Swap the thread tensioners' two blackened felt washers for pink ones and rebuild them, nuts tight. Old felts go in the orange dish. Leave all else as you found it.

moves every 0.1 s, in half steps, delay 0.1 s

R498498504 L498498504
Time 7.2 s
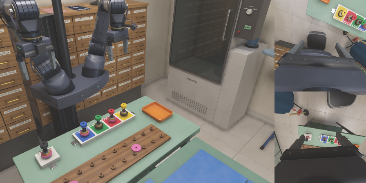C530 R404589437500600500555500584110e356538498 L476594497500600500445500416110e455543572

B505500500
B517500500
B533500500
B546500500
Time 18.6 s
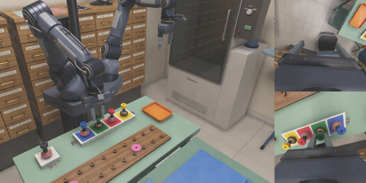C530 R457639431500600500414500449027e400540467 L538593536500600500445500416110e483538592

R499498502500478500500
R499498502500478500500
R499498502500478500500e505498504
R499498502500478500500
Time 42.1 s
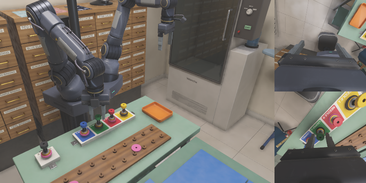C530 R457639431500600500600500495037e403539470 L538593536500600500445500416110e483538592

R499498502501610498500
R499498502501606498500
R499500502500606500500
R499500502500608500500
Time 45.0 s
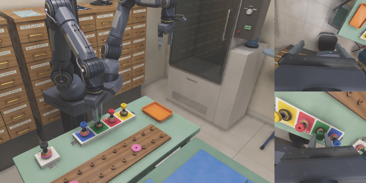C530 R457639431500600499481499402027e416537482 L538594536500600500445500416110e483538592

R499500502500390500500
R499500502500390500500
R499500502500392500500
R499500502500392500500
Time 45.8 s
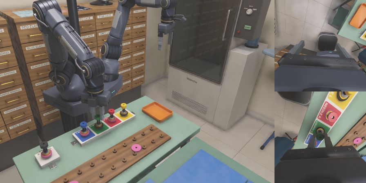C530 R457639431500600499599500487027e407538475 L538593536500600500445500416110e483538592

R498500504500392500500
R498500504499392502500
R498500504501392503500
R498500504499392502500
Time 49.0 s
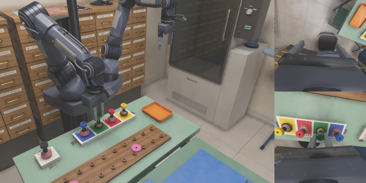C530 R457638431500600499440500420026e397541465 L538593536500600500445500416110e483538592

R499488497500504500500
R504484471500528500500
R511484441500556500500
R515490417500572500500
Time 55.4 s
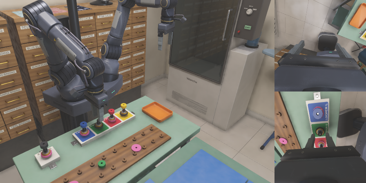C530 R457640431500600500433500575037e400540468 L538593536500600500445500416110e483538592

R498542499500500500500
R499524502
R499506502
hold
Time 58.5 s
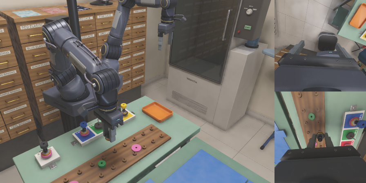C530 R474634393499600501433499575030e422553451 L538593536500600500445500416110e483538592

R512562473
R506554487
R502536496
R499516502
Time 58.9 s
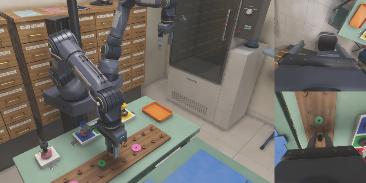C530 R477646388500600500433500575030e428561444 L538593536500600500445500416110e483538592

R499504502
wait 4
R498496504
hold
hold
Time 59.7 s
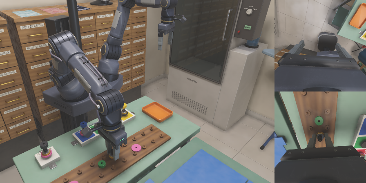C530 R477648388500600500433500575030e428562444 L538593536500600500445500416110e483538592

hold
R503506499
R505514498
R503522499
R500522500500500500512
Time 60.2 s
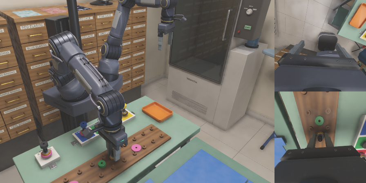C530 R477649388500600500433500575030e429563443 L538593536500600500445500416110e483538592

R499514502
hold
hold
hold
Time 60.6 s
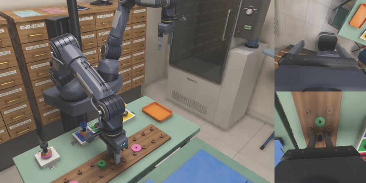C530 R477653387500600500433500575035e430564442 L538593536500600500445500416110e483538592

hold
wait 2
R499464502
R498430504500500500508
R494416513
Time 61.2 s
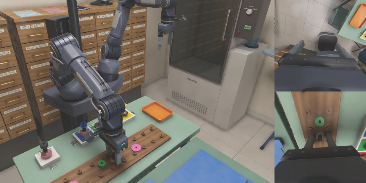C530 R477650387499600500433499575042e429564443 L538594536500600500445500416110e483538592

R488430527
R476448549
R466470570
R461486583
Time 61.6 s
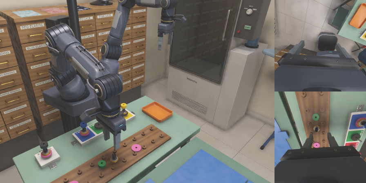C530 R475635393500600500433500575050e424555449 L538594536500600500445500416110e483538592

R459496587
R458498591
R458498589
R459502587
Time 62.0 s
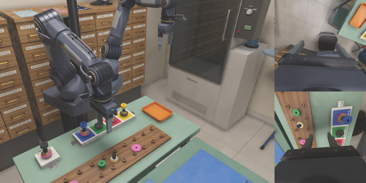C530 R466634412500600500433500575050e412545459 L538593536500600500445500416110e483538592

R462506581
R470510563
R478514545
R488510523
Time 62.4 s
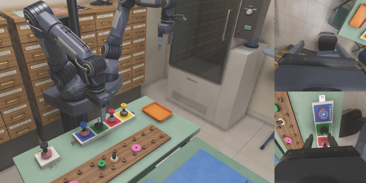C530 R458635428500600500433500575050e401540467 L538593536500600500445500416110e483538592

hold
R499500502
hold
hold
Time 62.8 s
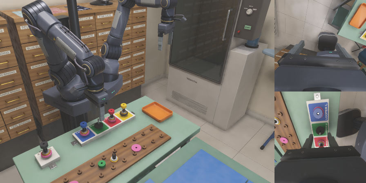C530 R457637431500600500433500575050e400540468 L538594536500600500445500416110e483538592

hold
R497522501
R497546501
R500554500
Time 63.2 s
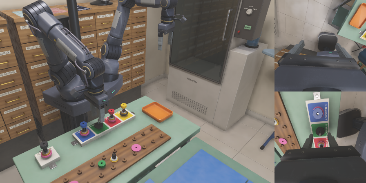C530 R457640431499600500433499575050e401540468 L538593536500600500445500416110e483538592

R500548500
R499528502
hold
R497498501
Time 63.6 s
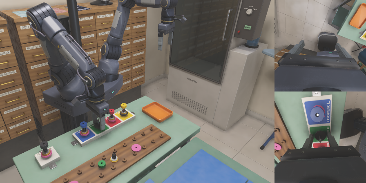C530 R457649431499600500433499575050e405542464 L538594536500600500445500416110e483538592

R497498501499500497482
hold
R499498502500500500500
hold
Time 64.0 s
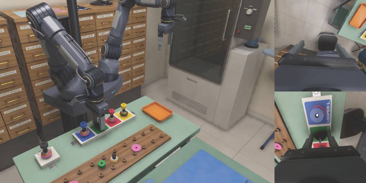C530 R457649431500600500433500575049e405542464 L538593536500600500445500416110e483538592

hold
hold
hold
R499500502500500500493
R499500502500500500504
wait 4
R499480502
R499460502
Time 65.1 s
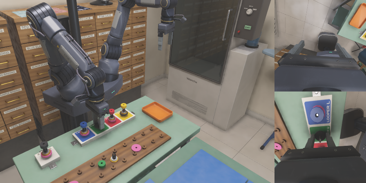C530 R457649431500600500433500575038e405542464 L538594536500600500445500416110e483538592

R499446502
R499446502
R497448501
R501450503
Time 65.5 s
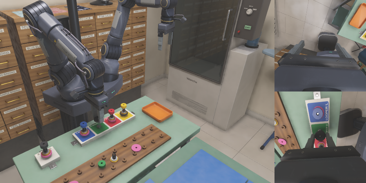C530 R457639431500600500433500575038e400540468 L538593536500600500445500416110e483538592

R520464513
R545476527
R566490538
R582496547
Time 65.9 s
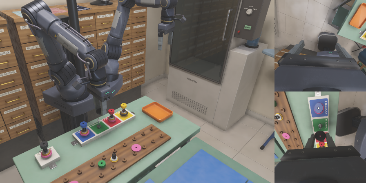C530 R462631434500600500433500575038e400540469 L538593536500600500445500416110e483538592

R586498552
R586498553
R586500553
R586500552
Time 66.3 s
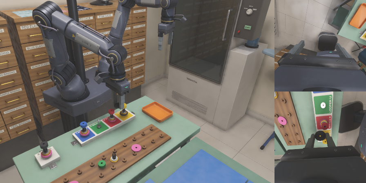C530 R480630444500600500433500575038e412541467 L538594536500600500445500416110e483538592

R586498552e572514510
R585498551
R586500552501502498500
R585502551
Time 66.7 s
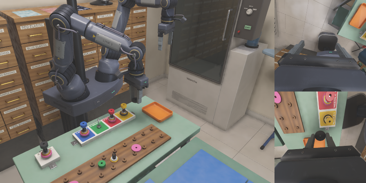C530 R500630455500600500433500575038e427544469 L538594536500600500445500416110e483538592

R583510550
R576524545
R561544536
R545562527
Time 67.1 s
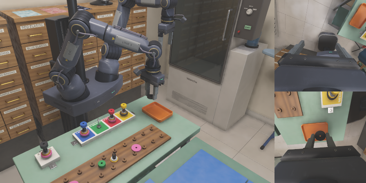C530 R518633466500600500434499575038e443551472 L538594536500600500445500416110e483538592

R524562515
R510552507498500499500
R499530502
R497508501
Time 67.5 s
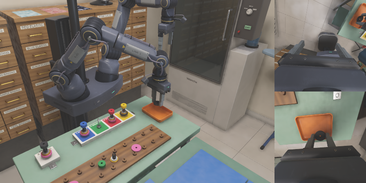C530 R524646470500600500434500575038e452557473 L538594536500600500445500416110e483538592

hold
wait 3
R498498499
R496498498
R496500498
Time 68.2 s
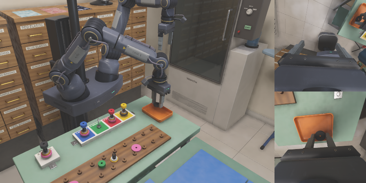C530 R524647470500600500434500575038e452557473 L538594536500600500445500416110e483538592

hold
hold
hold
R500512500
R501526498
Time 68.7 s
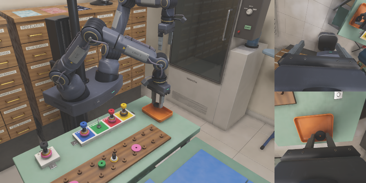C530 R524647470500600500434500575038e452557473 L538594536500600500445500416110e483538592

R499532497
R498526499501500498510
R497514501501500498509
R497504501500500500500 L497498501
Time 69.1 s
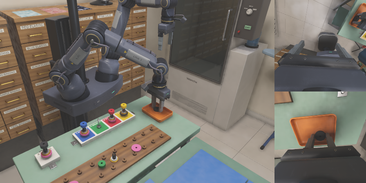C530 R525654469500600500434500575039e454559472 L538594536500600500445500416110e483538592

hold
hold
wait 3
R498482499
R498464499
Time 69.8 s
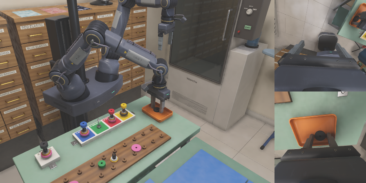C530 R525654469500600500434500575047e455559472 L538593536500600500445500416110e483538592

R497452501
R496448498
R489456475
R477468448
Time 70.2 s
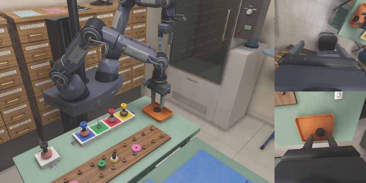C530 R524645469500600500434500575047e452556473 L538593536500600500445500416110e483538592

R465484421
R460494403
R458500398
R455498395
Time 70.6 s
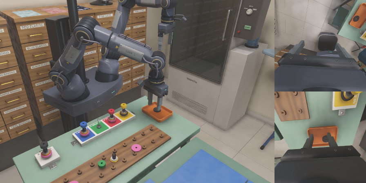C530 R518641454500600500434500575047e446555466 L538593536500600500445500416110e483538592

R456498397
R457498395
R458500398
R457500400
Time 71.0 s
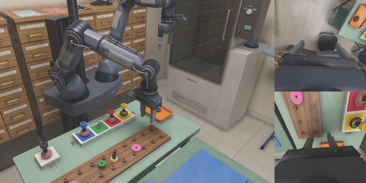C530 R509641430500600500434500575047e440557458 L538593536500600500445500416110e483538592

R457502400
R461506406
R468516424
R479522449
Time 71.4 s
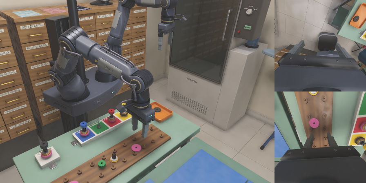C530 R500642409500600500434500575047e437561450 L538593536500600500445500416110e483538592

R489516475
hold
R499498502
hold
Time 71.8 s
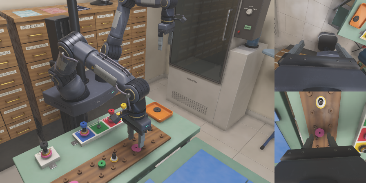C530 R498645402500600500434500575047e437564446 L538593536500600500445500416110e483538592

hold
R497498501500498500500
R499506502
R502520501
R503530499
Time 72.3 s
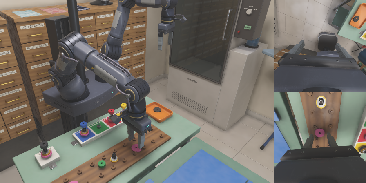C530 R498646402500600500433500575047e437564446 L538593536500600500445500416110e483538592

R500534500
R497526501
R497512501
R499502502
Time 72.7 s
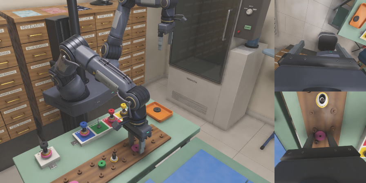C530 R498653401500600500433500575047e438567445 L538593536500600500445500416110e483538592

hold
R499498502500500500485
hold
R499498502
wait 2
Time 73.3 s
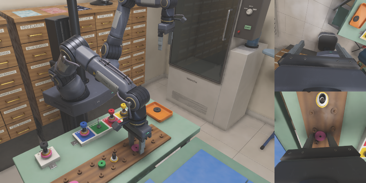C530 R498653401500600500433500575040e438567445 L538593536500600500445500416110e483538592

hold
hold
R497498501500500500493
R497498501500500500504
hold
R499498502
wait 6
R499498502
hold
hold
R499464502
R497430503
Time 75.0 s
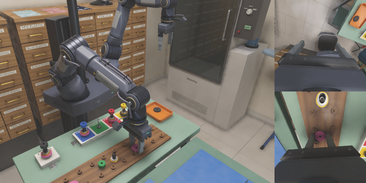C530 R498653401500600500433500575038e438567445 L538593536500600500445500416110e483538592

R489418510
R474426519
R452448533
R432468549
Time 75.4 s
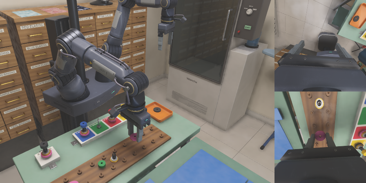C530 R496638403500600500433500575038e434561448 L538593536500600500445500416110e483538592

R422488557
R417494559
R417498559
R417500559
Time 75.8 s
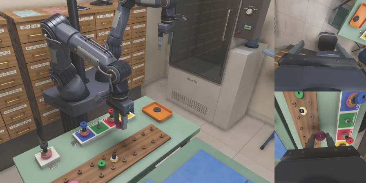C530 R480634415500600500433500575038e418549456 L538593536500600500445500416110e483538592

R419502558
R423504555
R438510547
R457516533
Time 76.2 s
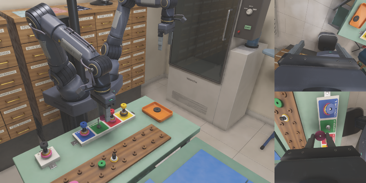C530 R463634427500600500433500575038e403542465 L538593536500600500445500416110e483538592

R477512518
hold
hold
hold
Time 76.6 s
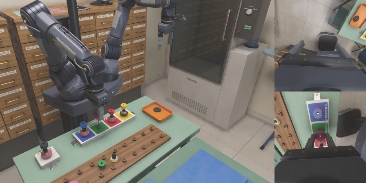C530 R457637431500600500434500575038e399540467 L538593536500600500445500416110e483538592

R500504500
R500508500
R497510501
R497508501
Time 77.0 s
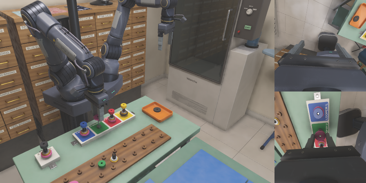C530 R457638431500600500433500575038e399541467 L538593536500600500445500416110e483538592

R499506502
R499506502
hold
hold
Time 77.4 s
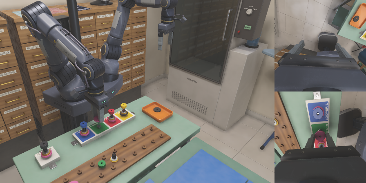C530 R457640431500600500433500575038e400541466 L538593536500600500445500416110e483538592

hold
R499516502
R500534500
R498542499
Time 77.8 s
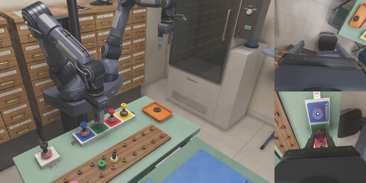C530 R457642431500600500433500575038e400541466 L538593536500600500445500416110e483538592

R497540501500500500510
R499522502
hold
R499498502
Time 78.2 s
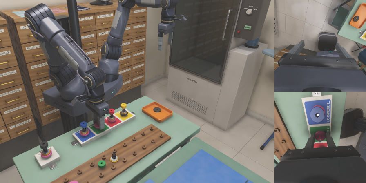C530 R457649431500600500433499575039e404542463 L538593536500600500445500416110e483538592

hold
hold
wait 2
R499474502
R497448501
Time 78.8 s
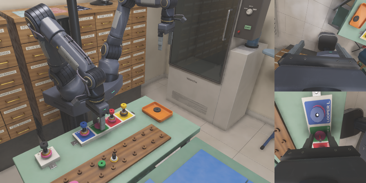C530 R457648431500600500433499575048e404542463 L538593536500600500445500416110e483538592

R497432501
R499432497500500500494
R510446478
R521466457
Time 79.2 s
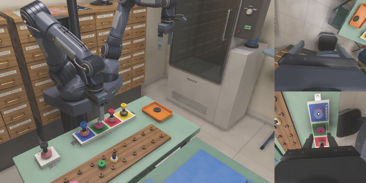C530 R457634430500600500434500575048e398540467 L538593536500600500445500416110e483538592

R532484433
R539492417
R540498410
R542500409
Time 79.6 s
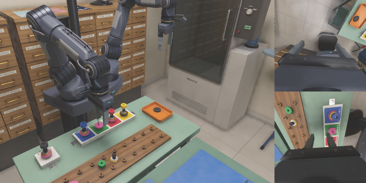C530 R465631415500600501433499575042e406543461 L538593536500600500445500416110e483538592

R541504409
R541510413
R537528422
R529544439
